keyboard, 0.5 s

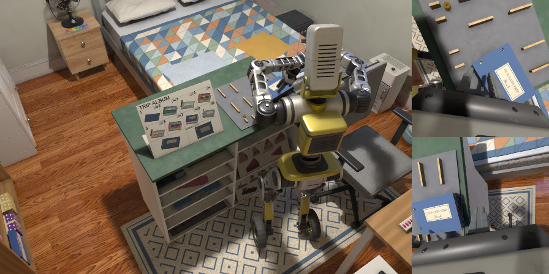R 544 1311 1742, -31 94 16, 77 15 62, 0. L 389 1314 1541, -43 90 4, 7 -1 100, 33. Base. Camera 2245, -2 75 66, 100 3 0

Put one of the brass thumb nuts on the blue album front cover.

L> d56 f3 w2 i4 q38 l12
